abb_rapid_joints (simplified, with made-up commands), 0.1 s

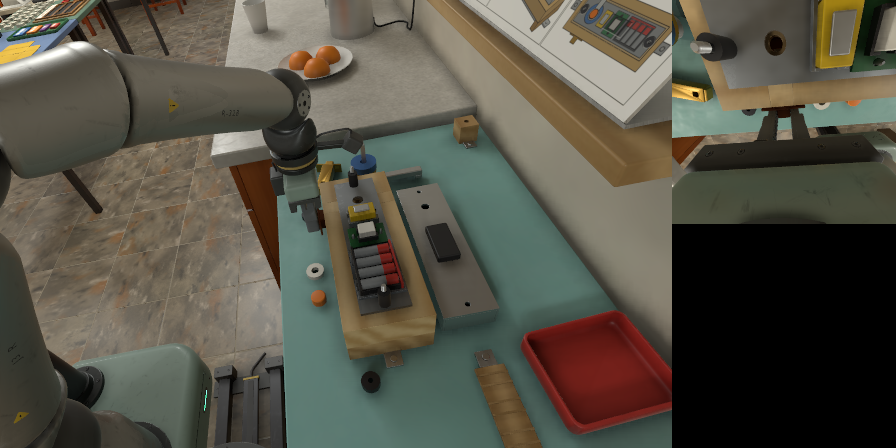R joints -5 18 44 106 -15 62 55, 383 305 60, 0 -1 -100, 0 -100 1, 17. Torso joints 409. Camera 423 -174 524, 0 70 -71, 98 -13 -13
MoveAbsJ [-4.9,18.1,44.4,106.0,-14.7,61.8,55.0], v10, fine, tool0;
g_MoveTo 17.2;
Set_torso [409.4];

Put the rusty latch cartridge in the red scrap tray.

MoveAbsJ [-4.7,14.4,45.7,110.4,-11.7,60.1,55.4], v200, fine, tool0;
g_MoveTo 0.2;
